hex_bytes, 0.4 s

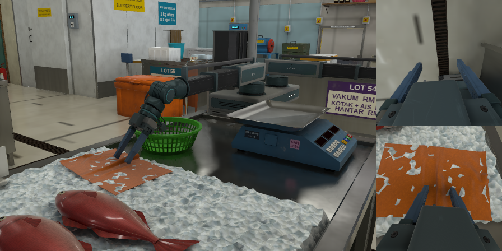R -193 358 954, -47 75 -47, -71 0 71, 48. L 1127 417 1549, 0 100 0, -58 0 -81, 80. Camera 1168, 0 26 97, 100 -1 0

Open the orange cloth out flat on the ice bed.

7DE8008307FC7A7801666800801800800800800000
